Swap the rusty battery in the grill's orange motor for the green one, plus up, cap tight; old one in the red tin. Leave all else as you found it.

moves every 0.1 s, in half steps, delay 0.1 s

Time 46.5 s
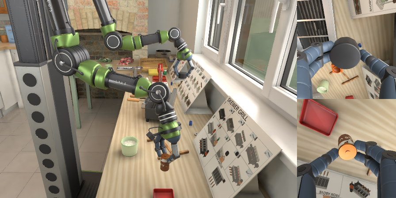C523 R522624403495600508445490583025t500479645i512521646m488521646e434543438 L556588556500600500594500466041t500529645i512471646m488470646e453540554

R486522390498524500500
R490514420498518500500
R494508454
R496502478498506500500
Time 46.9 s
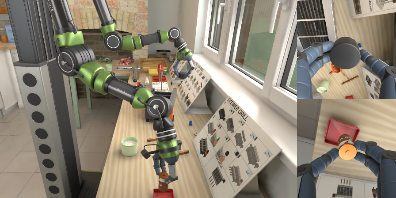C523 R520628386496600509457491590025t500479645i512521646m488521646e440541433 L556588555500600500594500466041t500529645i512471646m488470646e453540554

hold
hold
hold
hold
hold
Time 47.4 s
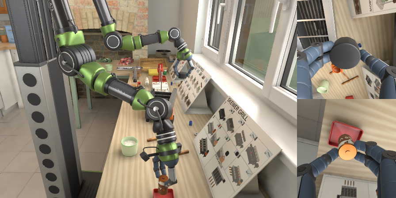C523 R520629384496600508458491591025t500479645i512521646m488521646e441541431 L556588555500600500594500466041t500529645i512471646m488470646e453540554

R498498502
R500498504
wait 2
Rt500509498i500491497m500492498
hold
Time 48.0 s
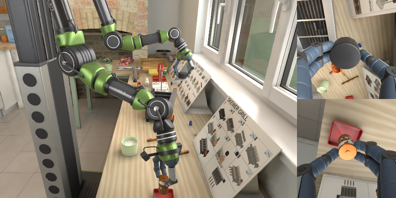C523 R520629385496600508458491591025t500479645i512521646m488521646e442541432 L556588556500600500594500466041t500529645i512471646m488470646e453540554

hold
R500514502
R502532504
R504554506
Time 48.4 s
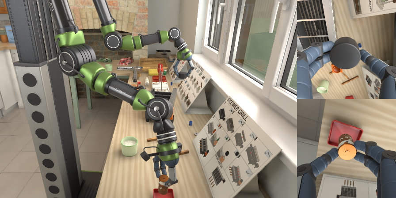C523 R520630385496600508458491590025t500478645i512521646m488520646e443541431 L556588556500600500594500466041t500529645i512471646m488470646e453540554

R504566506
R500560506
R500544504
R498530502
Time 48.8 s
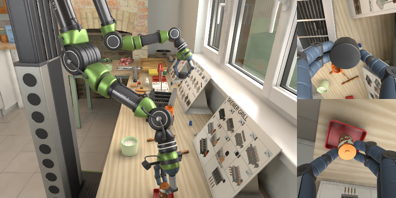C523 R521640386496600508458491591025t500478645i512521646m488520646e448539429 L556588556500600500594500466041t500529645i512471646m488470646e453540554

R498522502
hold
hold
R498500500
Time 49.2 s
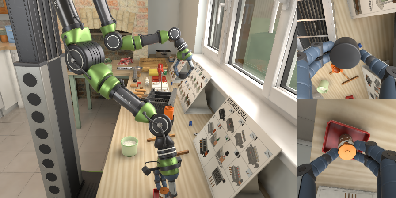C523 R521643386496600508458491591025t500479645i512521646m488520646e450538428 L556588556500600500594500466041t500529645i512471646m488470646e453540554

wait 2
Rt500507497i500494498m500495498
R498496500t500502499i500498499m500498499
R498478500500496500500t500499500i500501500m500501500 Lt500476493
R500454504500492500500t500498500i500502500m500502500
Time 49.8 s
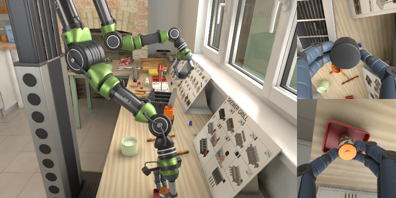C523 R521643386496600508458491590026t500478645i512522646m488520646e450538428 L556588556500600500594500466041t500529645i512471646m488470646e453540554

R504418518500486498500t500497500i500503500m500503500
R510392538500482498500t500496500i500504500m500504500
R516380566500478500500t500490500i500510500m500510500 L496498502
R524376588500476500500m500510500
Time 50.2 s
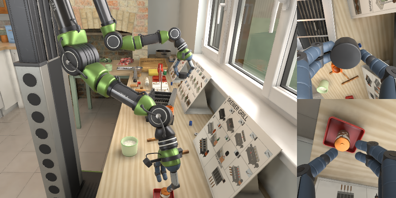C523 R522631389496600507452492587033t500474645i512525646m488524646e441541433 L556588555500600500594500466041t500530645i512472646m488471646e453540554

R530378602502474500500t500493500
R532378606502474500500
R532380608502474500500
R532380608500474500500
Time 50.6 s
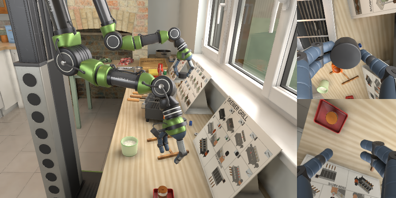C523 R527611404495600506440492579049t500466645i512533646m488533646e436543438 L555588556500600500594500466041t500530645i512472646m488471646e453540554

R532380608502474502500
R532380608502474502500
R530384602502474500500
R528392596502476500500
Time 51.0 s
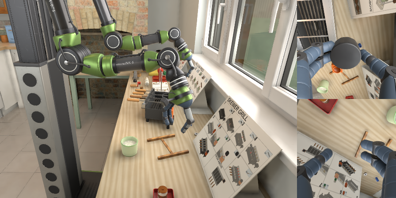C523 R532594420494600506430492571050t500466645i512533646m488533646e437542439 L555588556500600500594500466041t500530645i512472646m488471646e453540554

R522412578502482500500
R516436558502486500500
R508462534
R504480516500496500500
